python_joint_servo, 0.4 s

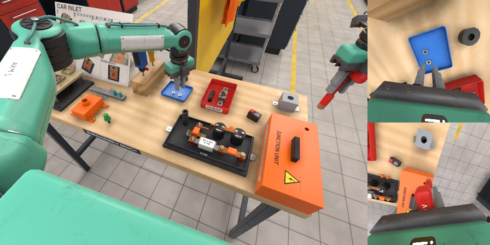R joints 113 42 -108 89 -73 88 -157, 642 -256 216, 0 -1 -100, 37 -93 0, 21. L joints 94 36 -104 79 96 -79 -82, 692 233 57, 0 0 -100, 82 -57 0, 18. Torso joints 656. Base. Camera 130 25 542, 60 21 -77, 32 -95 0
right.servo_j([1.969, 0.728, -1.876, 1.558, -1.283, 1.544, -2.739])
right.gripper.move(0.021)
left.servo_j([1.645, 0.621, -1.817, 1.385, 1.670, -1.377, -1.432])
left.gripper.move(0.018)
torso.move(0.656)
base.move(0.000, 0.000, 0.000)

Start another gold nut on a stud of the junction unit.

right.servo_j([1.969, 0.727, -1.876, 1.557, -1.282, 1.545, -2.740])
right.gripper.move(0.000)
left.servo_j([1.614, 0.618, -1.820, 1.375, 1.652, -1.353, -1.435])
